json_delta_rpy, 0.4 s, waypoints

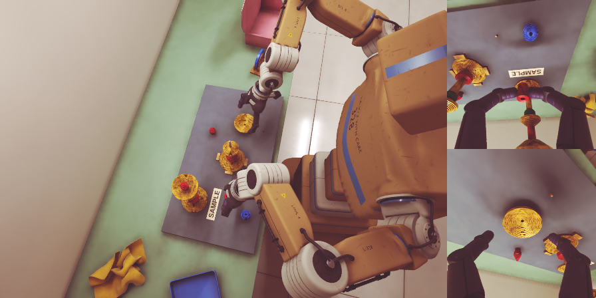R 435 -124 899, 33 13 -94, -37 93 0, 95, tips 0 -56 146, 0 55 146. L 472 181 952, 32 -7 -95, 20 98 0, 14, tips 0 18 130, 0 -13 131. Base. Camera 393 382 1853, 11 -37 -92, -99 -9 -8

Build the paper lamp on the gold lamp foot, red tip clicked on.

{"right": {"position": {"x": -0.1, "y": -0.5, "z": 0.0}, "grip": 0.76, "thumb": {"thumb_x": 0.0, "thumb_y": -0.2, "thumb_z": 0.0}, "index": {"index_x": 0.0, "index_y": 0.4, "index_z": 0.0}}, "left": {"position": {"x": 3.4, "y": -140.4, "z": 86.4}, "rotation": {"roll": -0.2, "pitch": 0.2, "yaw": -16.1}, "grip": 0.00, "thumb": {"thumb_x": 0.0, "thumb_y": -2.6, "thumb_z": -1.3}, "index": {"index_x": 0.0, "index_y": 4.4, "index_z": -1.8}}}
